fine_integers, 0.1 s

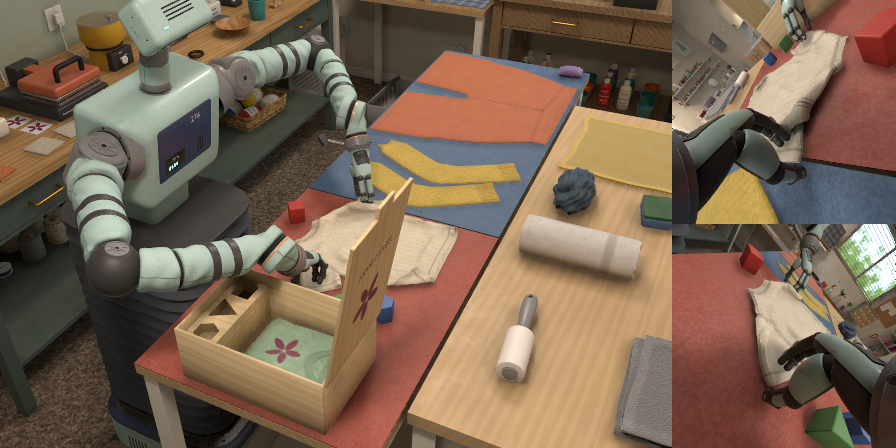R 464 -96 18, 1 7 -100, 18 98 7, 38, tips 13 14 104, 18 65 105, 4 65 105. L 415 256 17, 5 -4 -100, -71 70 -6, 39, tips 13 -13 105, 18 -64 105, 4 -65 105. Base. Camera 1076 -1083 1004, -39 71 -58, 89 46 -3
46355,-9561,1828,2779,31207,1108,3832,1260,1401,10444,1763,6498,10525,385,6488,10500,41487,25634,1712,-12091,28702,-871,3870,1264,-1349,10467,1792,-6442,10496,366,-6517,10473,0,0,0

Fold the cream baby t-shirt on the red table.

46342,-9624,1294,2787,31197,1105,3817,1253,1414,10445,1822,6532,10509,388,6482,10504,41486,25550,1278,-12078,28701,-869,3893,1274,-1357,10380,1802,-6512,10498,369,-6515,10469,-2,-3,3
